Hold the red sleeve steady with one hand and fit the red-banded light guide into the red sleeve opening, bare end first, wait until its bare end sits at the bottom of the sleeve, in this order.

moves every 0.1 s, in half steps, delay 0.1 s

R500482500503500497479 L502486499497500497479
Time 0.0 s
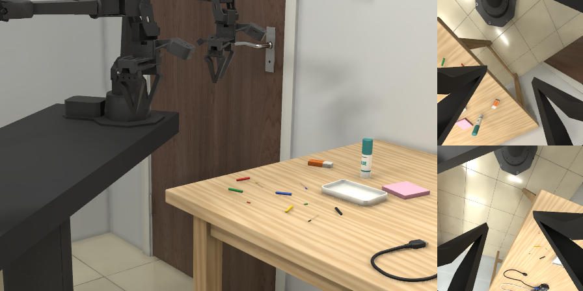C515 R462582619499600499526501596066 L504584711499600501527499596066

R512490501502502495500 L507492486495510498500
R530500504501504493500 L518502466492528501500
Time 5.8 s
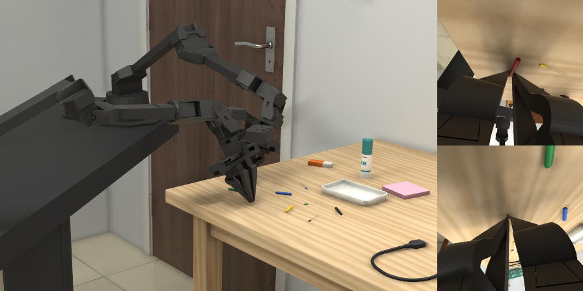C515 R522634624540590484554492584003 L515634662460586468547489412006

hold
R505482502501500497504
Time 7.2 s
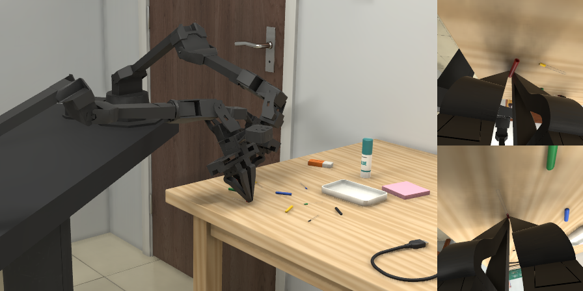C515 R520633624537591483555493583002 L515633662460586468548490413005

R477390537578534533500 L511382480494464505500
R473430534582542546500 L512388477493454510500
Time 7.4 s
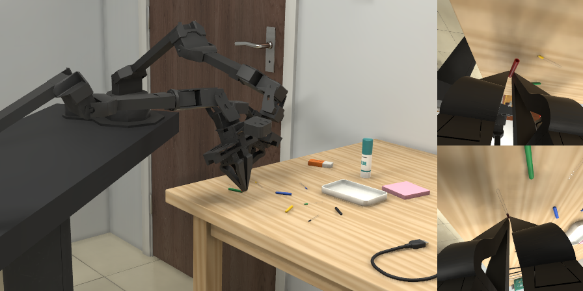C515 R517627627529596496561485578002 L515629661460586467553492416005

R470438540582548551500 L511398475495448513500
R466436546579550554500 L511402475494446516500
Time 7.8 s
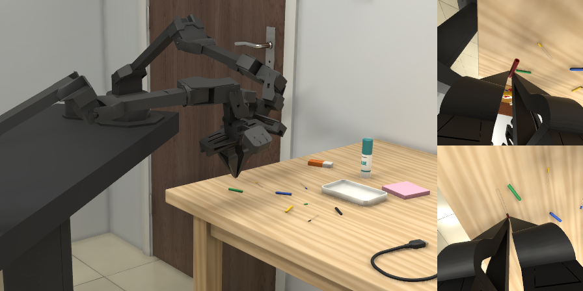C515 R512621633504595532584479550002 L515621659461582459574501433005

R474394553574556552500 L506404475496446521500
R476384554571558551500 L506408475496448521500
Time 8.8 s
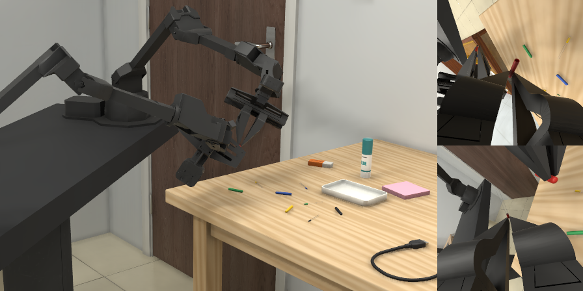C515 R499609653498536593581555480002 L515610651465571439591542496005

R489418544553562570500 L501418478494456531500
R494420540552562571500 L502420479494456531500
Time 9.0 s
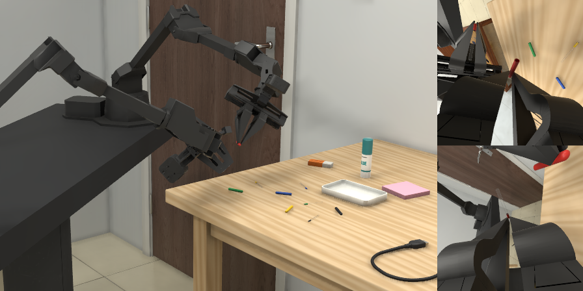C515 R498607657508525596564573476002 L515608649466568436586550508005

R497424537552562571500 L503422481493456534500
R501428532552562571500 L504424485492456532500
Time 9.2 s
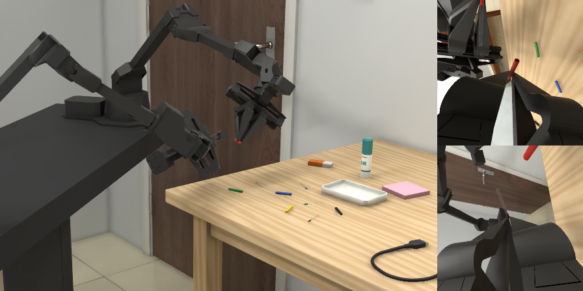C515 R497606660520516597543587476002 L515607648466566433579559518005

R506430528550558567500 L505428487492460532500
R509436525545552561500 L507428490491464528500
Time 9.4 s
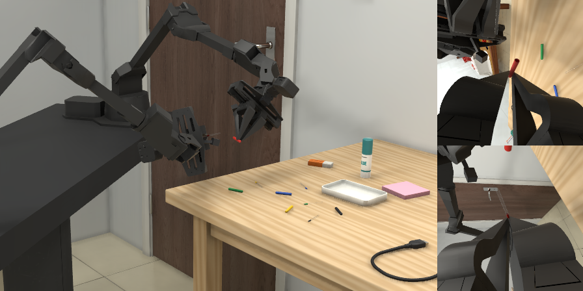C515 R497605662534511594520596482002 L515606647468563429569567528005

R519454522534540546500 L506430493490470522500
R526474523523528531500 L506432495491478515500
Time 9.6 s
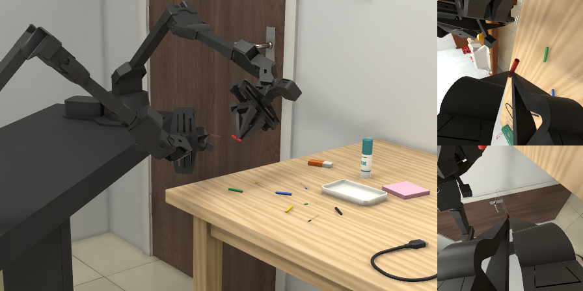C515 R498605664545509589500600491002 L515605647469560426560573534005

R523476518 L505434496492486506500
R519474513
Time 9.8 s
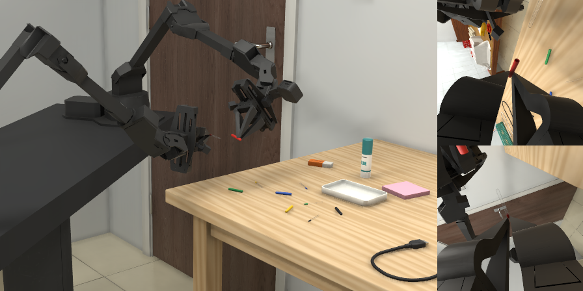C515 R499605665550509586490599496002 L515605646469558425553576537005

R510470507505502498500 L503448497492496497500
R504458505 L502456495493500494500
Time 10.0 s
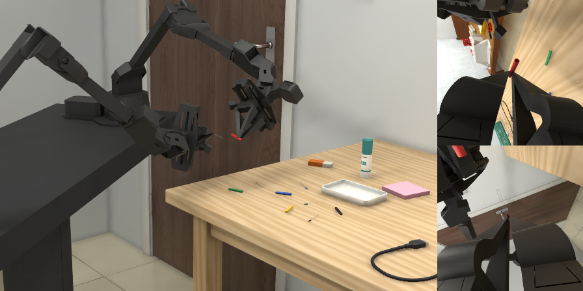C515 R500604666552508585489599497002 L515605646470558425552577538005

R503456503506500493500 L502458495493500494500
hold
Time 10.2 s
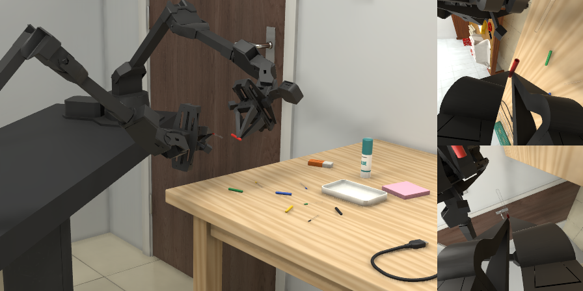C515 R500605666552509585488599497002 L515605646470558425551577538005

hold
R507444501512504492500 L497458497495502498500
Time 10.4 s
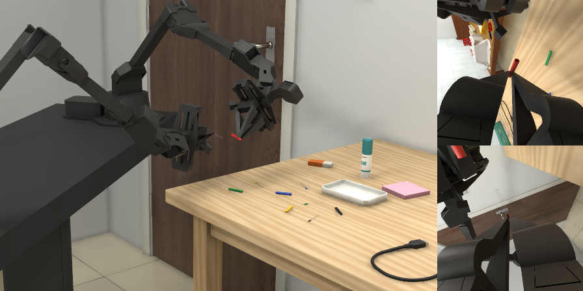C515 R500605666552509585489599497002 L515605646470558425551577538005

R513434499518506492500 L493458499496502500500
R516426497522508490500 L489458500497504503500
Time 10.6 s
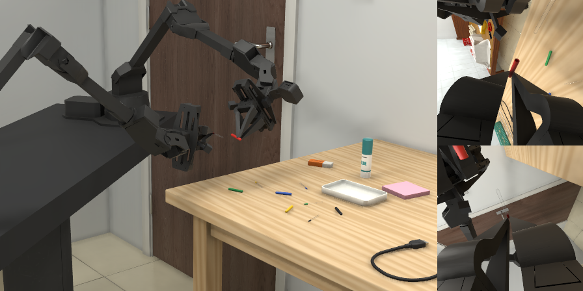C515 R501604666553507585489599498002 L514605646469558425551577538005

R515424495522508490500 L488458499
R514432496518508492500 L492460497496502500500
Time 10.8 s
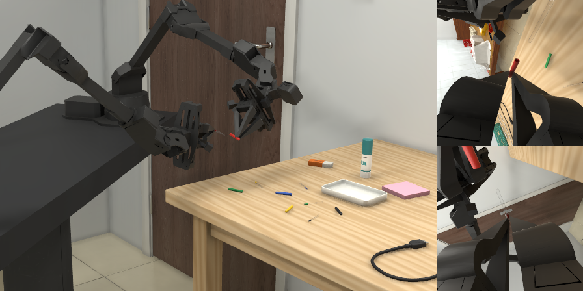C515 R502602665555503584489599503002 L513605647467558425550578539005

hold
hold
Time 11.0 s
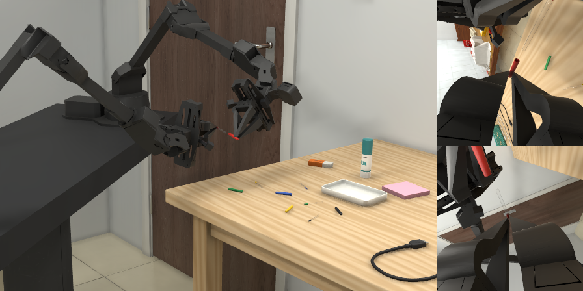C515 R503600664557501582490599506002 L513605647467558426549578539005

L500458496
R500452504
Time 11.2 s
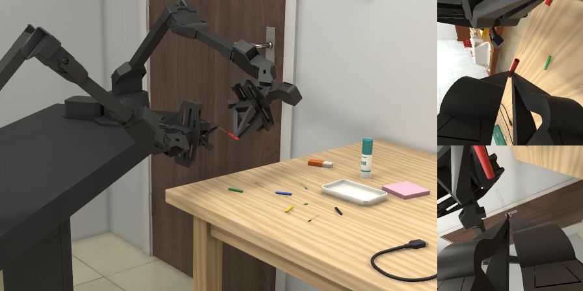C515 R503600664557500582490599507002 L513605647467558426549578539005

hold
hold
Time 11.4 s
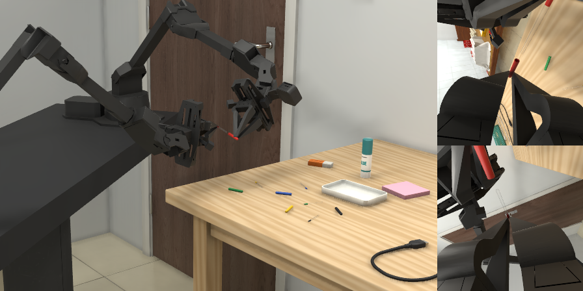C515 R503600664557500582490599507002 L513605647466558426549578539005

R504454500 L502460495492502493500
R507456497 L502460495491504491500
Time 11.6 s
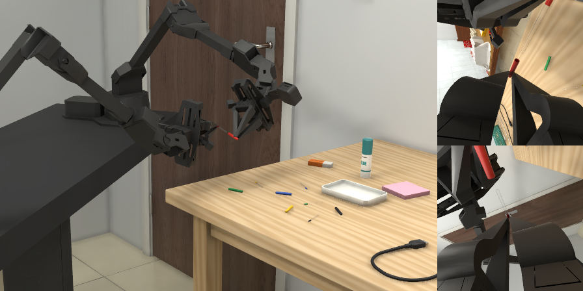C515 R503600664557500582490599507002 L513605647466558426549578539005

R510456493504498494500 L502460495491506489500
R511458491 L502460495491506489500
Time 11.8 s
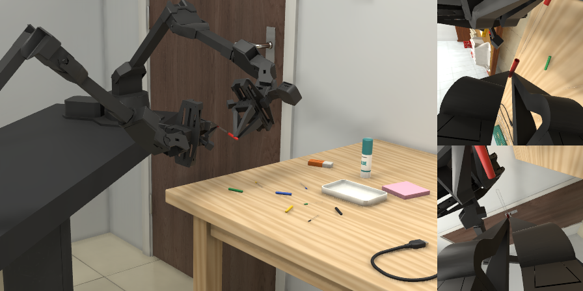C515 R503600664557500582490599507002 L513605647466558426550578538005

hold
L502460495
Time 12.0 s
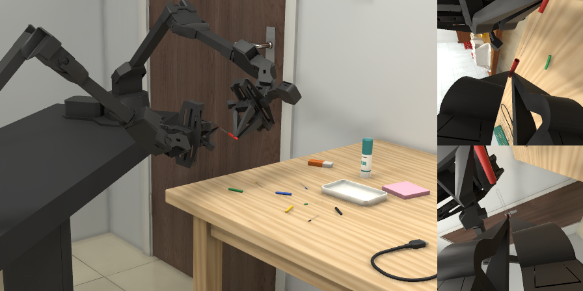C515 R504600663557500583489599507002 L513605647466558426552577537005

hold
R505454502
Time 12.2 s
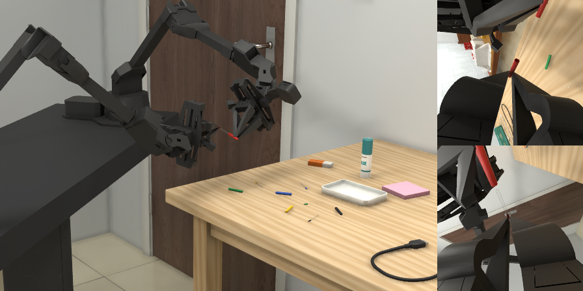C515 R504600663556501583489599507002 L513605647466558426552577536005

hold
hold
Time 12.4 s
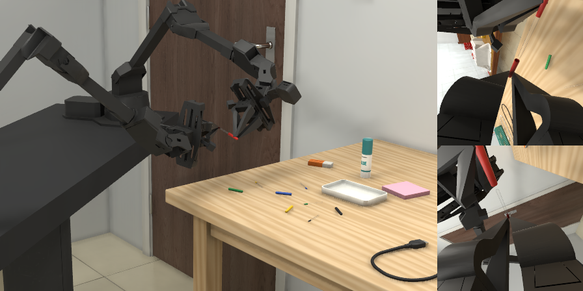C515 R504600663556501583489599507002 L513605647466558426552577536005

hold
hold
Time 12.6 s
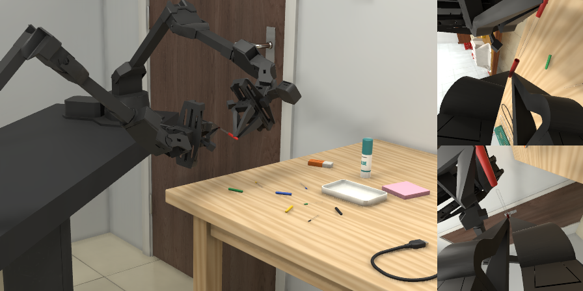C515 R504600663556501583489599507002 L513605647466558426552577536005

hold
R505454498
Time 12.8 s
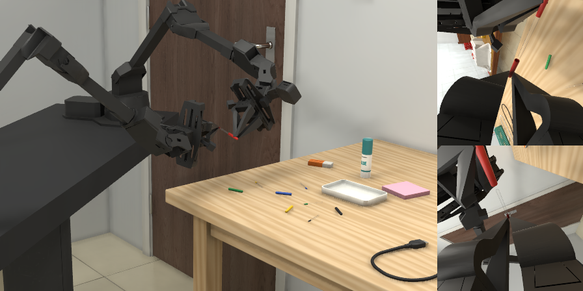C515 R504600663556501583489599507002 L513605647466558426552577536005

R508454494506498493500
R508454490
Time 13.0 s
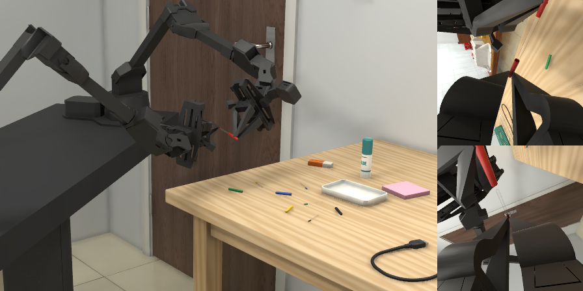C515 R504600663556501583489599506002 L513605647466558426552577536005

R511454486
R511454486506498493500
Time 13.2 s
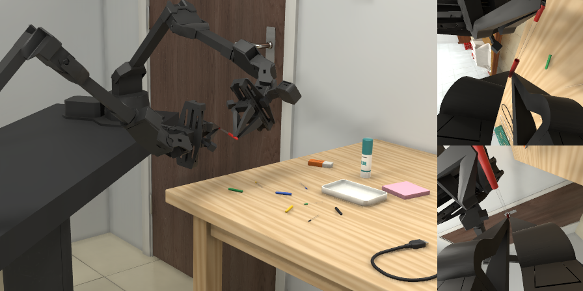C515 R505600662556501583489599506002 L513605647466558426552577536005

R510456487
R509456491
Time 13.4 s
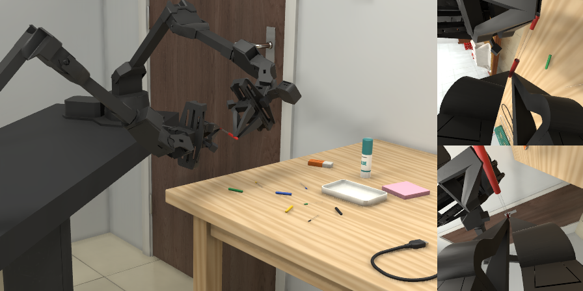C515 R505600661555501583489599506002 L513605647466558426552577536005

hold
hold
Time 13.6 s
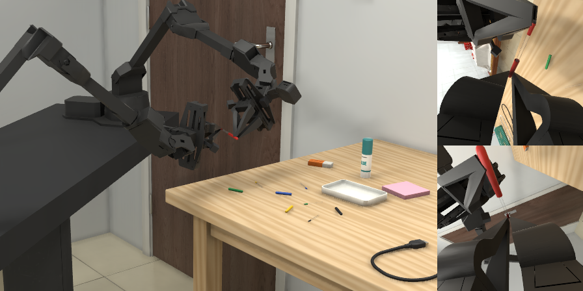C515 R505600660555501583489599506002 L513605647466558426552577536005

hold
hold
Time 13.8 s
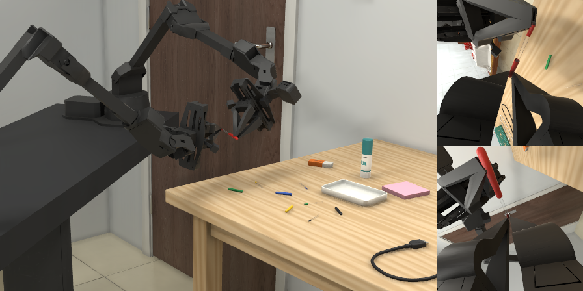C515 R505600660555501583489599506002 L513605647466558426552577536005

hold
hold
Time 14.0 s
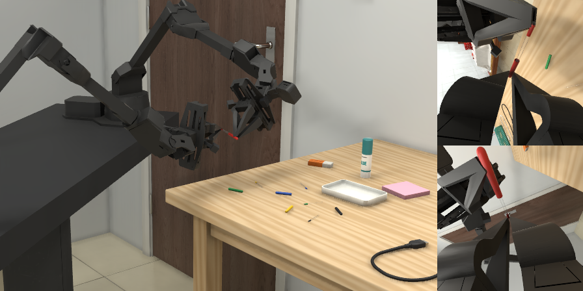C515 R505600660555501583489599506002 L513605647466558426552577536005

R507458497 L504460494492500493500
R513458490504500494500
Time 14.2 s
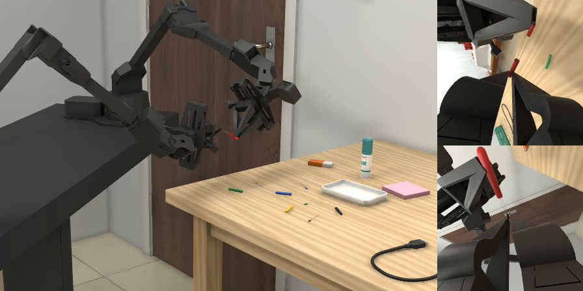C515 R505600660555501583489599506002 L513605647466558426552577536005

R518460481504502494500 L506460493491500491500
R522460475 L506460493
